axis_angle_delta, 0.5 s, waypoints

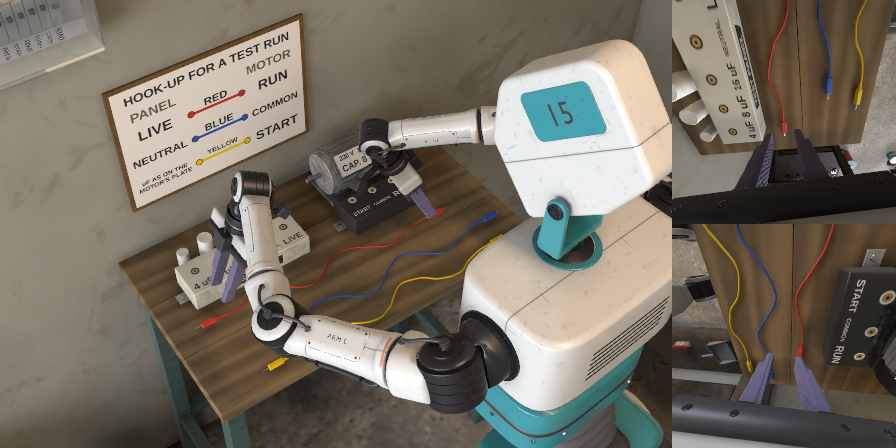R 540 -167 94, -14 -43 -89, 97 -22 -5, 36. L 620 297 100, 8 32 -94, -100 5 -6, 36. Camera -443 808 1545, 54 -40 -74, -62 -79 -2

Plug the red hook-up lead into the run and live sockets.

right position: 2.9 -2.2 -2.3; rotation: -0.71 -0.25 0.65 7.6
left position: 0.5 0.8 -2.5; rotation: 0.83 0.43 -0.34 7.3
